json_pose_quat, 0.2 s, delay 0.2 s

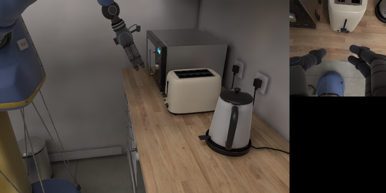R 653 -60 255, 42 0 -91, 1 -100 0, 55, tips 0 -40 177, 15 38 178, -15 38 179. Camera 521 -1092 594, 14 88 -45, 99 -16 0
{"arm": {"position": [0.653, -0.060, 0.255], "rotation": [0.001, 0.976, 0.004, 0.216], "gripper": 0.055, "thumb": [0.000, -0.040, 0.177], "index": [0.015, 0.038, 0.178], "middle": [-0.015, 0.038, 0.179]}}

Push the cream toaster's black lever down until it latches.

{"done": true}
